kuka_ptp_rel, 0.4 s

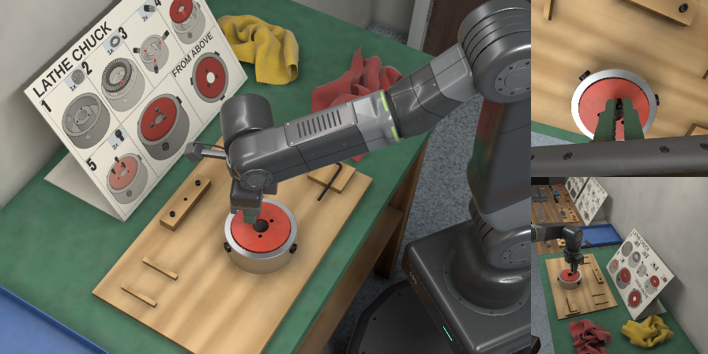R joints 15 22 88 0 70 -166, 465 -180 93, 0 0 -100, -49 -87 0, 9. Torso joints 347. Camera 715 489 1147, -23 -55 -80, -92 39 -1

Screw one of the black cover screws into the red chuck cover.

PTP_REL {A1 0.04, A2 0.57, A3 0.58, A4 0.00, A5 -1.15, A6 -0.04}
GRIP(0.3)
